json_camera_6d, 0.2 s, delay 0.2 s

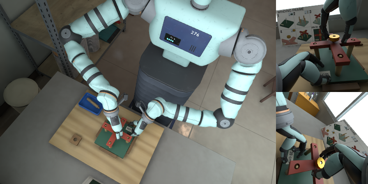R -95 174 918, -11 45 88, 32 86 -40, 42, tips 13 12 105, 18 67 106, 4 66 105. L -45 187 1005, -64 19 75, 14 -93 35, 18, tips 13 -18 104, 13 -61 105, 5 -37 63. Base. Camera 1041, 10 -46 -88
{"right": {"position": [-0.095, 0.174, 0.918], "rotation": [0.942, -0.235, 0.237, 0.316, 0.860, -0.401], "gripper": 0.042, "thumb": [0.013, 0.012, 0.105], "index": [0.018, 0.067, 0.106], "middle": [0.004, 0.066, 0.105]}, "left": {"position": [-0.045, 0.187, 1.005], "rotation": [-0.757, -0.328, -0.565, 0.137, -0.925, 0.354], "gripper": 0.018, "thumb": [0.013, -0.018, 0.104], "index": [0.013, -0.061, 0.105], "middle": [0.005, -0.037, 0.063]}, "base": [0.000, 0.000, 0.000]}

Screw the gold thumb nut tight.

{"right": {"position": [-0.097, 0.175, 0.915], "rotation": [0.525, -0.733, 0.432, 0.845, 0.510, -0.162], "gripper": 0.042, "thumb": [0.013, 0.011, 0.105], "index": [0.018, 0.066, 0.106], "middle": [0.004, 0.066, 0.105]}, "left": {"position": [-0.045, 0.189, 1.008], "rotation": [-0.760, -0.323, -0.565, 0.137, -0.928, 0.347], "gripper": 0.020, "thumb": [0.013, -0.018, 0.104], "index": [0.012, -0.064, 0.105], "middle": [0.005, -0.037, 0.063]}, "base": [0.000, 0.000, 0.000]}
